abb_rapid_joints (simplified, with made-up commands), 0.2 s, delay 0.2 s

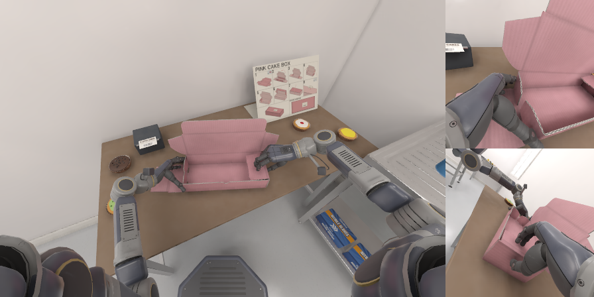R joints 57 61 -89 68 127 -76 -97, 473 -167 67, 2 44 -90, -7 89 44, 37, tips 15 20 124, 24 71 125, 6 73 125, -10 40 66, -21 39 59. L joints 25 1 -3 95 57 -69 -8, 474 157 29, 9 -78 -62, -100 -9 -3, 96, tips 24 35 109, 22 -119 118, 4 -121 122, -14 -123 115, -22 -94 107. Torso joints 573. Base. Head 0 50. Camera 108 -1 630, 64 0 -77, 0 -100 0
T_ROB_R: MoveAbsJ [57.2,60.7,-88.8,67.6,126.9,-76.0,-97.1], v10, fine, tool0;
T_ROB_R: g_MoveTo 37.4;
T_ROB_R: Set_thumb [14.8,19.8,124.1];
T_ROB_R: Set_index [23.5,71.4,125.1];
T_ROB_R: Set_middle [6.5,73.0,125.4];
T_ROB_R: Set_ring [-9.8,40.2,65.7];
T_ROB_R: Set_little [-20.8,39.3,59.3];
T_ROB_L: MoveAbsJ [25.0,1.1,-2.7,94.6,56.6,-69.2,-7.5], v10, fine, tool0;
T_ROB_L: g_MoveTo 96.0;
T_ROB_L: Set_thumb [24.4,35.3,109.4];
T_ROB_L: Set_index [21.8,-118.5,118.2];
T_ROB_L: Set_middle [3.9,-121.5,122.3];
T_ROB_L: Set_ring [-14.4,-123.2,115.1];
T_ROB_L: Set_little [-22.0,-94.3,106.9];
Set_torso [572.7];
Set_base [0.0,0.0,0.0];
Set_head [-0.1,50.1];

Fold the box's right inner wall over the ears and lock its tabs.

T_ROB_R: MoveAbsJ [57.1,67.6,-95.0,79.0,114.1,-64.6,-84.6], v300, fine, tool0;
T_ROB_R: g_MoveTo 26.1;
T_ROB_R: Set_thumb [15.5,28.7,123.5];
T_ROB_R: Set_index [23.6,68.4,125.1];
T_ROB_R: Set_middle [6.1,69.9,124.1];
T_ROB_R: Set_ring [-9.8,40.2,63.7];
T_ROB_R: Set_little [-20.9,39.3,57.1];
T_ROB_L: MoveAbsJ [24.8,1.4,-2.9,93.4,56.2,-69.6,-7.1], v30, fine, tool0;
T_ROB_L: Set_thumb [24.6,35.6,109.2];
T_ROB_L: Set_index [23.6,-115.0,120.5];
T_ROB_L: Set_middle [3.9,-121.4,122.3];
T_ROB_L: Set_ring [-14.5,-122.6,114.5];
T_ROB_L: Set_little [-30.6,-94.5,107.9];
Set_head [0.1,50.1];
